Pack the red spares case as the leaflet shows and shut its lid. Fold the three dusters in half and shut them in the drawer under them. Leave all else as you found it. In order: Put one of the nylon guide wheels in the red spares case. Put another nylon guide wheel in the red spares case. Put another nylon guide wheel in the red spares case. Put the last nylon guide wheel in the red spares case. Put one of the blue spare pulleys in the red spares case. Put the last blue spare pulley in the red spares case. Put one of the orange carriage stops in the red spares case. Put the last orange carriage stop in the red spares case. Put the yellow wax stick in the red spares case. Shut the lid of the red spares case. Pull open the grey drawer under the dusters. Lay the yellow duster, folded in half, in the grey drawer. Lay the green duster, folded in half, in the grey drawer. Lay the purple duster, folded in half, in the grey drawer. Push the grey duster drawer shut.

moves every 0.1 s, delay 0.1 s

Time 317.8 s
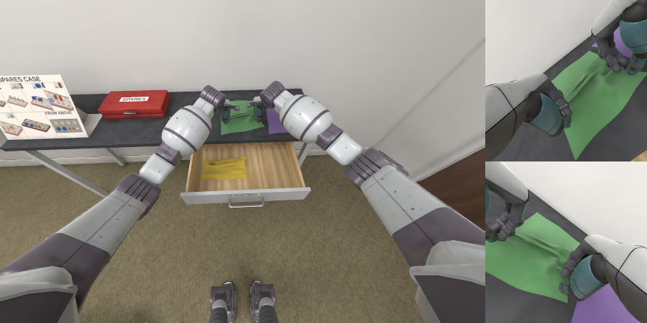C556 R519663427500600501485499599011t521542653i530573654m506574654e594612308 L473664420499600501494501400000t522450651i530430653m506430653e414628295 E498556

R500510498 L501512494
R500508499 L500509498
R500505499 L500506499
hold
hold
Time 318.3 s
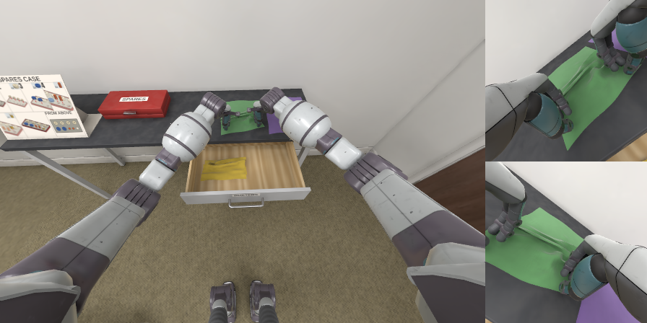C556 R519668425500600501485499599010t521543653i530573654m506573655e593613307 L473669418500600501494501400009t522457653i530427655m506427654e414629293 E498556

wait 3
R500501500 L500501500
hold
R500502500 L500502500
hold
hold
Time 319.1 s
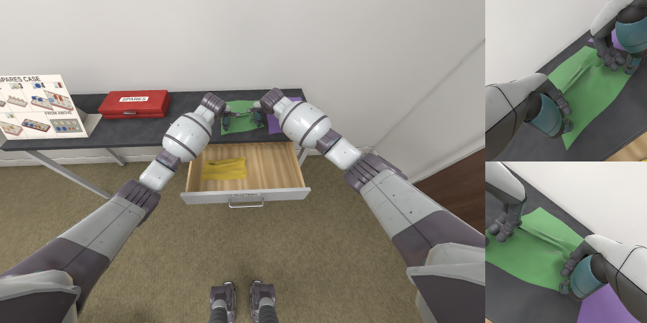C556 R519668426500600501485499599010t521543653i530573654m506573655e593613307 L473669418500600501494501400009t522457653i530427655m506427654e414629293 E498556

L500501500
R500502499 L500502499
R500502497 L500502498
R499502493m499500500 L499502497
R499502491 L498502495
R499502488t501498500 L498503494
R499502486t500499500 L497503493
